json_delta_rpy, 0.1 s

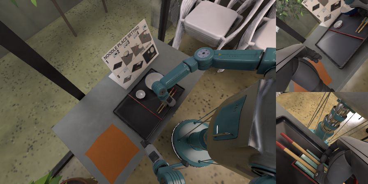R 421 -41 820, 18 -14 -97, -97 16 -21, 0, tips 18 36 106, 19 56 108, 7 45 63. L 385 291 954, 0 0 -100, -92 38 0, 96, tips 15 12 123, 21 -106 124, 4 -106 125. Base. Camera 417 288 1681, 24 -33 -91, -89 -46 -6

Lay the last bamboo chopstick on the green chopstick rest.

{"right": {"grip": 0.04}}
